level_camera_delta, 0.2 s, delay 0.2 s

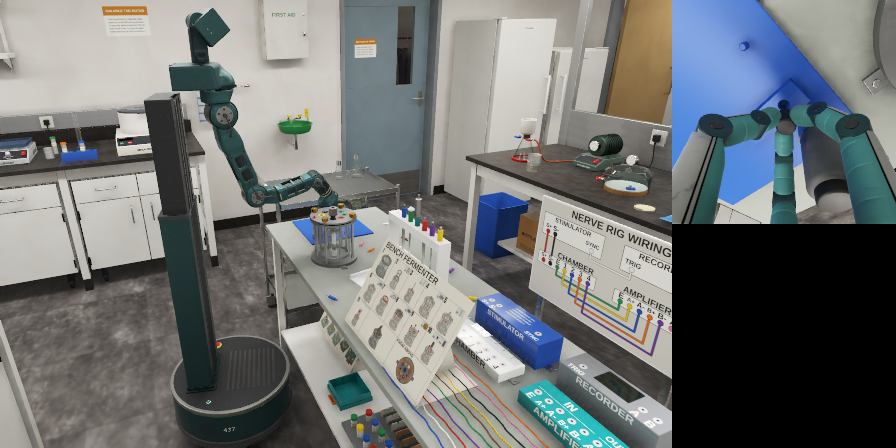R -46 816 1957, 0 100 0, -78 0 -62, 11, tips 0 -12 151, 13 8 151, -13 7 151. Base. Camera 875, -1 38 92, 100 2 0

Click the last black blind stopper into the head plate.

R499423482499501500522t500530478i462478465m537478465 B500500500
